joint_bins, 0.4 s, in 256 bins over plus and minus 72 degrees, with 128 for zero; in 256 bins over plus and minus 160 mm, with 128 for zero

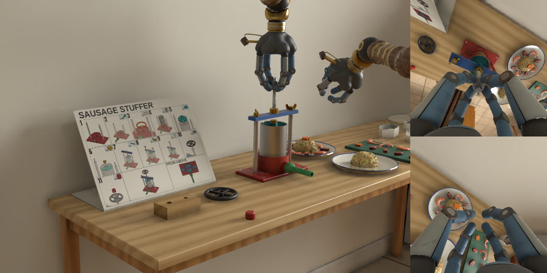R joints 76 -20 -35 109 7 -42 60, 583 -500 248, 70 -37 -61, -41 -91 8, 28, tips 0 -24 179, 24 0 179, 0 24 179, -23 0 179. L joints -3 65 -93 69 67 -78 -133, 626 -202 298, 0 0 -100, 88 -47 0, 21, tips 0 19 177, 20 0 178, 0 -21 178, -20 0 178. Torso joints 660. Base. Camera -421 1427 591, 62 -75 -24, -77 -64 0

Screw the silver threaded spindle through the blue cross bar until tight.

128 128 128 128 128 128 128 36 128 128 128 128 128 128 128 128 128 128 128 128 125 143 105 127 151 145 81 8 128 128 128 128 128 128 128 128 128 128 128 128 129 128 128 128
